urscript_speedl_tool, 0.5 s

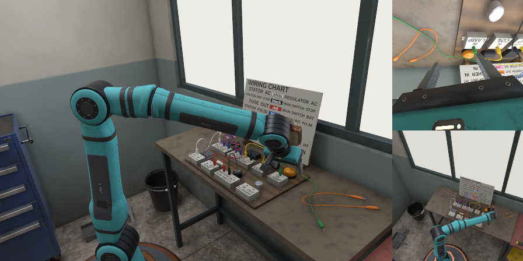R 273 532 854, 33 84 43, -79 0 61, 80. Base. Camera 658, -4 39 92, 100 10 0

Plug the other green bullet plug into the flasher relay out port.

speedl(in_tool([0.047, -0.077, -0.028, -0.16, 0.52, -0.43]), a=5)
rq_move(71)
set_base([0.000, 0.000, 0.000])
